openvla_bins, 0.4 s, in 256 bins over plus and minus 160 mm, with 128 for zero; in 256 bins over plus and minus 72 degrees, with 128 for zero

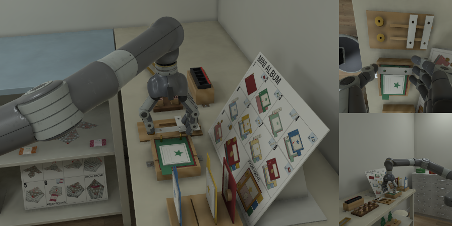R 1 36 1232, 5 85 52, 99 -12 10, 90, tips 0 -58 176, 30 49 178, 0 56 178, -30 51 178. Base. Camera 746, -3 -86 -52

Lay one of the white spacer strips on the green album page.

129 135 123 128 128 128 126 128 128 128 128 128 128 128 128 128 128 128 128 128 128 128
